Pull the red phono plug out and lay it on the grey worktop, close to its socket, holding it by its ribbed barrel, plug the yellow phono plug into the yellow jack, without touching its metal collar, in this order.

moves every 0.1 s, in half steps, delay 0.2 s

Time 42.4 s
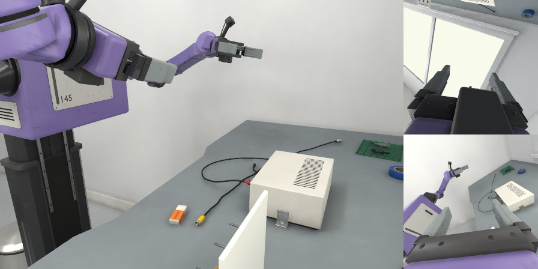C517 R477504368542522588580537453094e386457353 L533505480553510416583516554094e446531578

hold
L498506492503504497500
L494514479509510489493
L488526460517520480500
L483538442526530469494
L479550429534540461500
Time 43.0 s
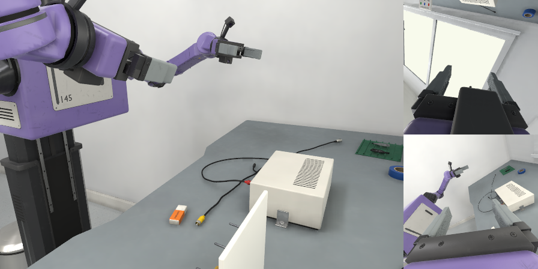C517 R477504368542522588580537453094e386457353 L533506477550511414585510551087e448531578

L476558419542548452495
L474562418546552449500
L474562420547554447496
L474560424547556447500
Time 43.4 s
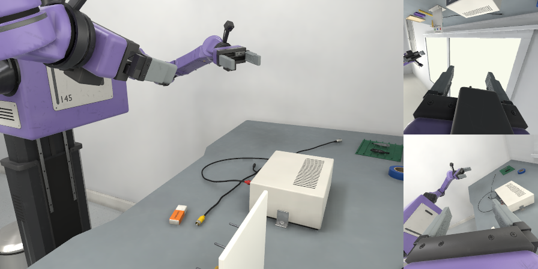C517 R477504368542522588580537453094e386457353 L529515466533520408594481529076e458527577

L475560428548556444495
L476558432548556444500
L478558433548556444496
L479558435549556446500
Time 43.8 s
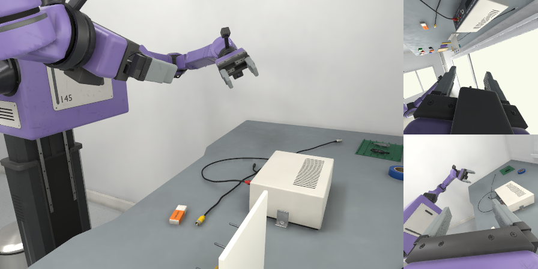C517 R477504368542522588580537453094e386457353 L525525453511540409585449488063e471516573

L481558437549554446495
L482558439549554446500
L482556439547554447495
L484556438547556447500
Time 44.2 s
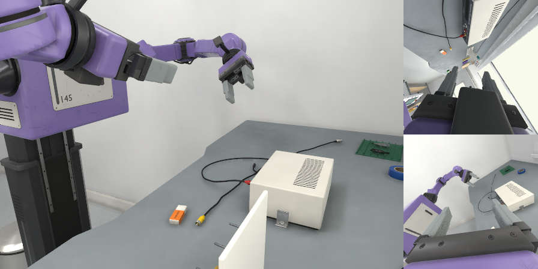C517 R477504368542522588580537453094e386457353 L522534443500561421558435451053e483500563

L483558436547556447495
L487560433548556444500
L486562431548554444495
L489568428548554444500
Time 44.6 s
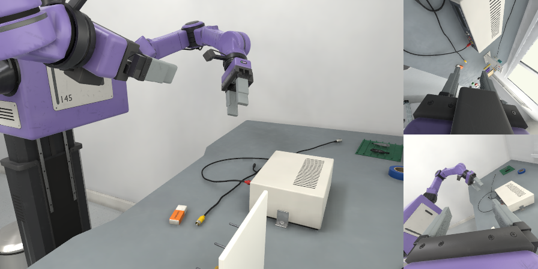C517 R477504368542522588580537453094e386457353 L520542434498577436525439425048e493486547

L493576425546554445495
L498586423545554447500
L505596424544550450500
L509596433539544455500
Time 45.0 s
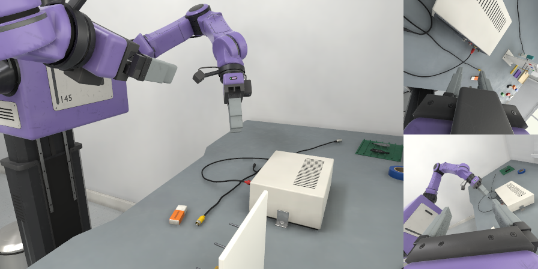C517 R477504368542522588580537453094e386457353 L519554423507590457485459410038e498476524

L513588444531536464500
L513570461521526473500
L511550474513518482497
L508532485507510488497
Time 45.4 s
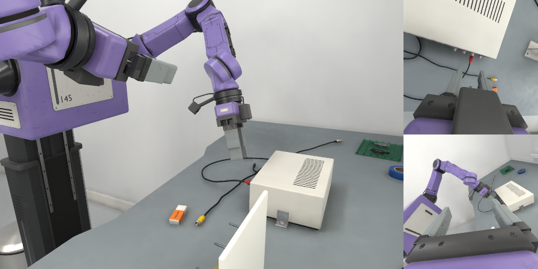C517 R477504367542522588580537453094e386457353 L520568413519594472459482411038e499476501

L506518492504506493500
L505510496
hold
hold
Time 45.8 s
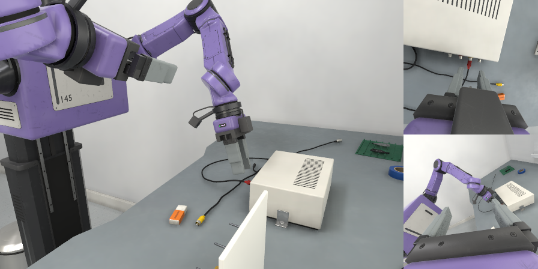C517 R477504368542522588580537453094e386457353 L521572411523594475453488412035e499477496

L500500500
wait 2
L504512501500500500492
L509524502502498499487
L511534501
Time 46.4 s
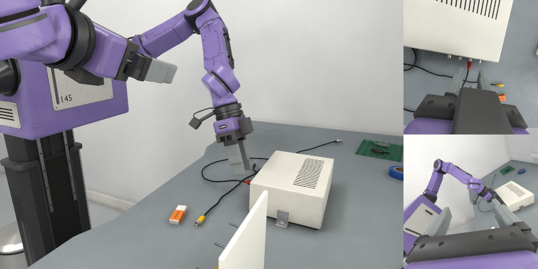C517 R477504368542522588580537453094e386457353 L522572411523594475453488412035e499477496

L510536499
L509532495
L509528495
L505520496
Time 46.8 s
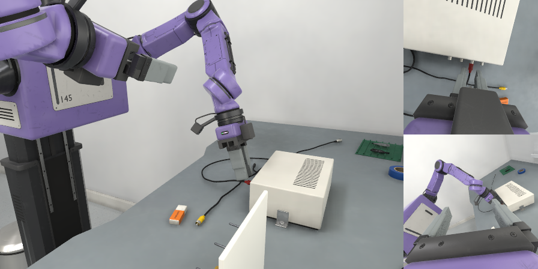C517 R477504367542522588580537453094e386457353 L523578411524594476454489412022e500480494

L503510497500500500497
L500504500
L500500500500500500481
hold
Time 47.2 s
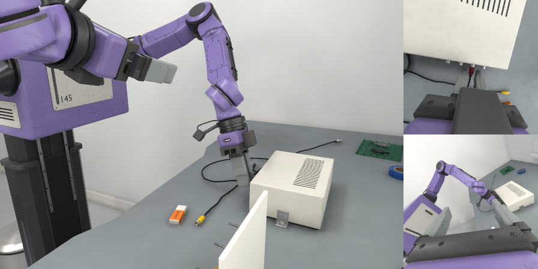C517 R477504368542522588580537453094e386457353 L524580410524594476454489412019e500482493

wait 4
L491500505
L482500509
L473500514
L464500519
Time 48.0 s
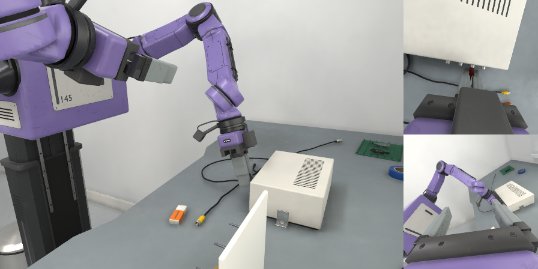C517 R477504367542522588580537453094e386457353 L524580410524594475454489412010e500482493

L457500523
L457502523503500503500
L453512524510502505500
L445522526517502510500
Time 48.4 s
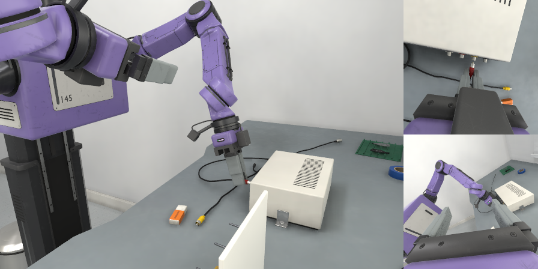C517 R476504368542522588580537453094e386457353 L518580413524594476454489412010e499479494

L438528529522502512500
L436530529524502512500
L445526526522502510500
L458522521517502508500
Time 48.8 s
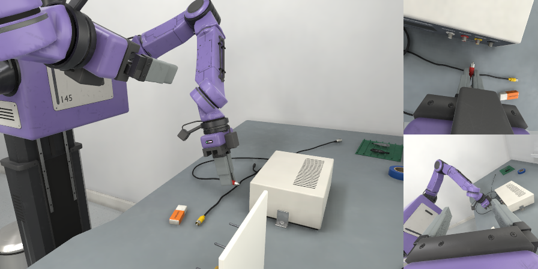C517 R477504367542522588580537453094e386457353 L511583417519597483454494412010e498479492

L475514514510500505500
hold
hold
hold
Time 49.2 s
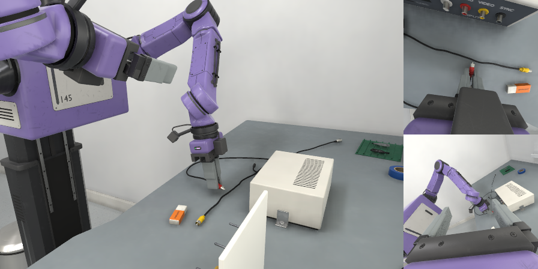C517 R477504367542522588580537453094e386457353 L504587420515598492453500412010e498480490

hold
hold
L499506498499500498500
L499510498496500495500
L499514498495500491500
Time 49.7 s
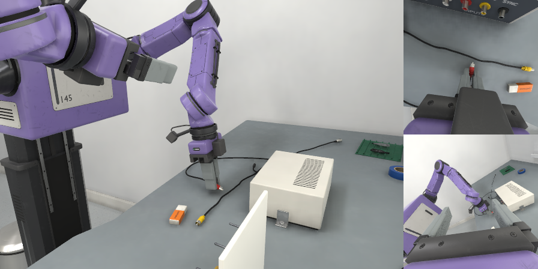C517 R477504367542522588580537453094e386457353 L504587420515599492454500411010e498480490

L500512500495500491512
L500508500496500493500
hold
hold
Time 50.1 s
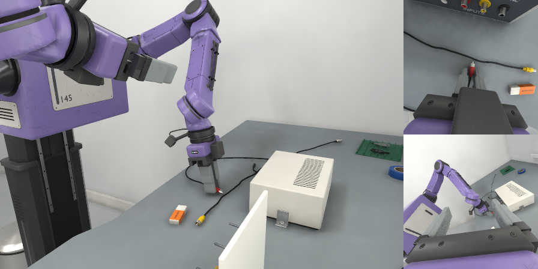C517 R477504367542522588580537453094e386457353 L504589420519598490454500411022e498479488

hold
hold
hold
R504516507490498501496 L500484500500500500503
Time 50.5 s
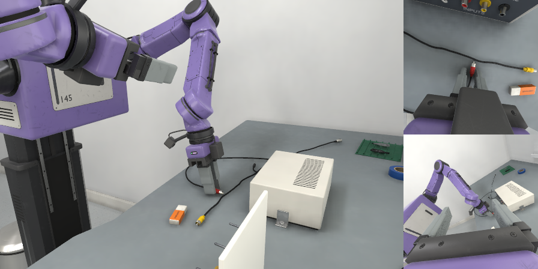C517 R477504368542522588580537453094e386457353 L504589420520597489454500411022e498479488

R509536516480496504488 L502464501500500500508
R517566528462494507500 L508434506499500498500
R522592539446492509490 L517412516499502498503
R528614546431490512500e575458593 L538408537501504496500
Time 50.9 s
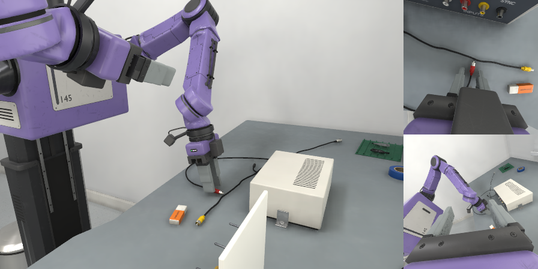C517 R478508369540529587580534452082e388455356 L504585420520597489454500411030e497477490

R532630551420490513490e586458616 L561412559501504496503
R532638551415488515500e594464637 L581424578503504495500
R534640551413488515490 L592430588501506496500
R534638546411488516500 L595434591502506493500
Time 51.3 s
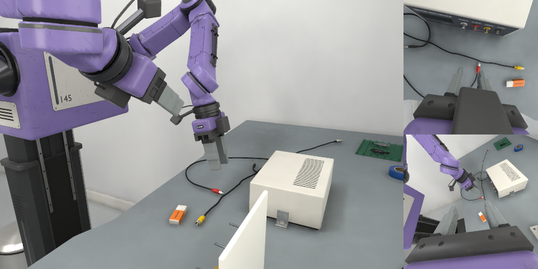C517 R482527377532562571582520446062e401449371 L512571427522597489452501412036e496470502

R531632543417488514500e583506649 L592438586500506494500e484482594
R521596529438492510500e548508586 L567456564e486488565
R511556518464494504500e512506513 L538474537501502498503e489492534
R504522505484498501500e485500454 Le495498512
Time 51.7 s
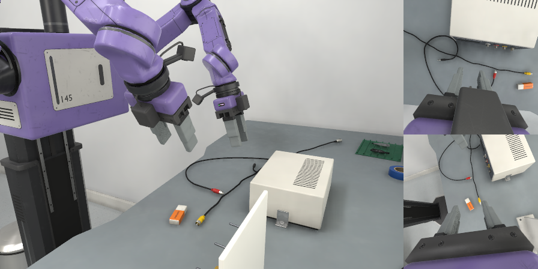C517 R487547384522589539584502446052e414449392 L526561441525596488449502414036e494467518

R501506498e472500427
Re470504419
R502508501494500502492e479510429 L506496507499500498505
R514542513476498505500e519516486 L532478532499502496500
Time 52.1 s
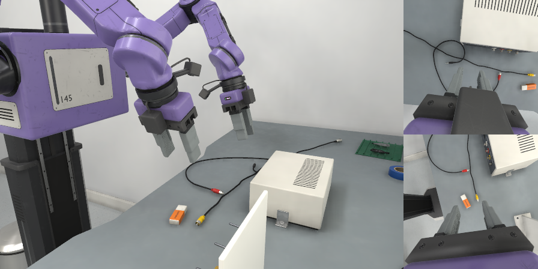C517 R488550384522592533585499447052e411449384 L528560442525596489449503414036e493467519

R523582522456494507494 L561460557501504496500
R531612528446492507500 L583446578500504494500
R532616530446492507500e592548617 L586446581501504496500
R523586522462494507500e565542566 L564460561501504496500
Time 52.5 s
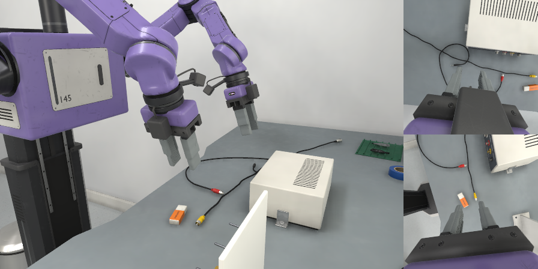C517 R490560386518597517586493450038e417452387 L534555448527596488447504415041e492467526

R512550511e532528509 L532476532501502498503
R502520501492498500500e506512465
Re496508443 L500496500
Re491508434
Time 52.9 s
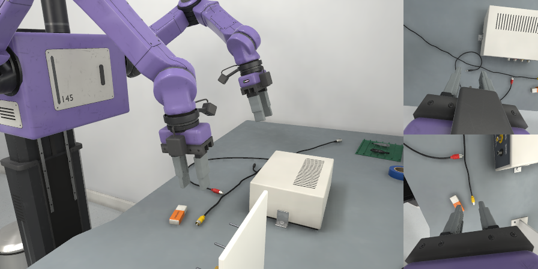C517 R493571389515599502588488454038e425458393 L542550456528595488446505416044e490468532

R502506501498500501497e495514441 L506498507
R509526504492500500500e514522477 L520488519499502498500
R511546503486498502500e533530513 L532478530
R512550505486498502500 L534476532
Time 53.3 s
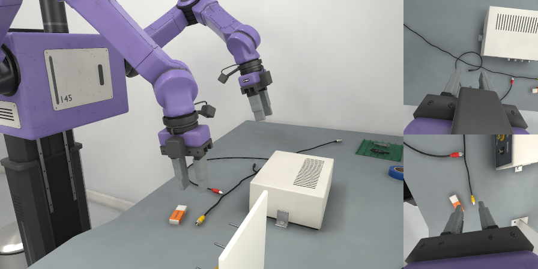C517 R494572389515599501588487454035e425460384 L543550457529595488446506416044e490468532

R510542505488498501500 L529480529501502498500
R507526504 L520488519
R504516501496500499500 L511492509
R501508498 L505494503
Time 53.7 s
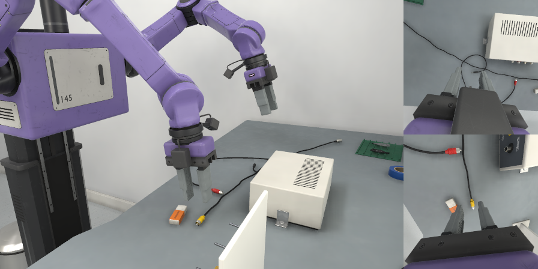C517 R496579390514599494589485456035e430464388 L548547462530595488445506417044e489468535

hold
hold
hold
hold
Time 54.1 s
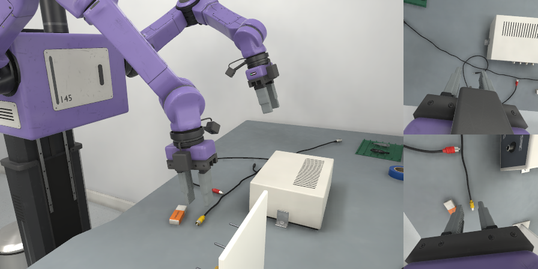C517 R496580390514599493588484456035e430464389 L549546462530595488445507417044e489468536

hold
R502506499502500506494
R504512499503500512487
R508522498506500515500
R510528497506500515500
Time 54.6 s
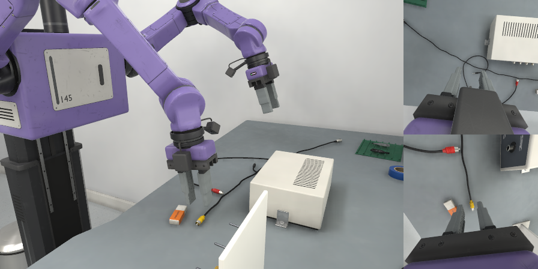C517 R496580390513599494589486456021e431465389 L549546462530595488445507417044e489468536

R507534496505500511500
R505536496504500507496
R502536499
R502534499
